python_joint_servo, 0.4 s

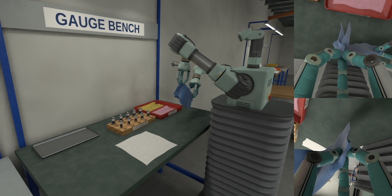R joints 91 45 -87 112 -86 75 30, 429 -75 1027, -13 59 -80, -98 -20 2, 5, tips 0 -9 146, 8 7 147, -9 8 147. L joints 128 21 -105 104 -93 97 -3, 451 61 1151, 14 2 -99, 63 -77 8, 5, tips 0 7 146, 10 -7 147, -10 -7 147. Torso joints 373. Base. Camera -192 1156 1372, 64 -72 -26, -75 -67 0
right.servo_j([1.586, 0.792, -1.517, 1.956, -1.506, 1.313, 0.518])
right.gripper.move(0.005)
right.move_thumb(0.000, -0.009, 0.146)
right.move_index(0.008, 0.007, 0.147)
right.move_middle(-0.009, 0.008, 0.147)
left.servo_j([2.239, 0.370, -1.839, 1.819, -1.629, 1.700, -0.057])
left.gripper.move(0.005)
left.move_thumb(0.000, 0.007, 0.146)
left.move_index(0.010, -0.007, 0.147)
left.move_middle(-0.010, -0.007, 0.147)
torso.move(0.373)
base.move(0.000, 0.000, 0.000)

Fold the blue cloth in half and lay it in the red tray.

right.servo_j([1.744, 0.726, -1.591, 1.991, -1.644, 1.440, 0.688])
right.gripper.move(0.000)
right.move_thumb(0.000, -0.003, 0.144)
right.move_index(0.009, 0.005, 0.146)
right.move_middle(-0.008, 0.004, 0.147)
left.servo_j([2.210, 0.411, -1.848, 1.864, -1.646, 1.689, 0.232])
left.gripper.move(0.000)
left.move_thumb(0.000, 0.002, 0.143)
left.move_index(0.009, -0.005, 0.147)
left.move_middle(-0.008, -0.005, 0.147)
